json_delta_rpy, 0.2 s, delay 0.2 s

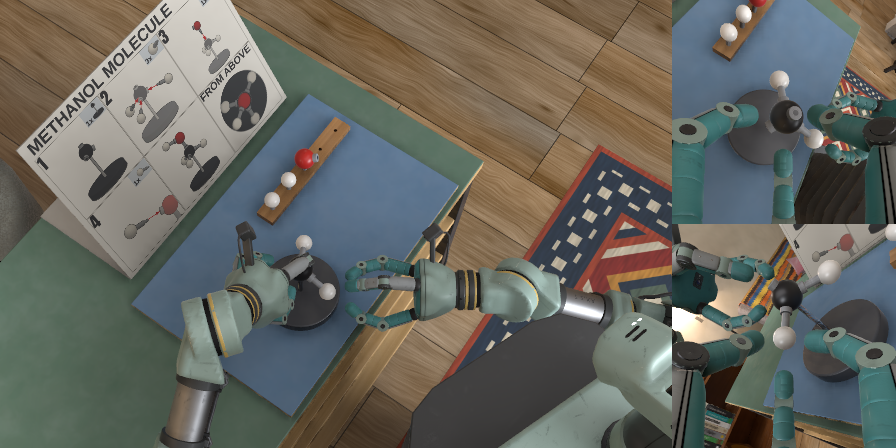R 430 46 101, 56 82 -6, 11 -15 -98, 39, tips 0 -27 146, 24 14 146, -24 14 147. L 492 125 149, 30 -63 -71, -19 -77 61, 46, tips 0 31 146, 27 -17 147, -26 -16 147. Base. Camera 35 392 1444, 34 -26 -91, -56 -83 3

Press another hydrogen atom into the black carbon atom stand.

{"right": {"position": {"x": 8.6, "y": -0.2, "z": 7.7}, "rotation": {"roll": -7.9, "pitch": -3.0, "yaw": 5.4}, "grip": 0.45}, "left": {"position": {"x": 22.5, "y": 0.7, "z": -3.8}, "rotation": {"roll": -3.4, "pitch": 11.6, "yaw": 12.6}, "grip": 0.37}}
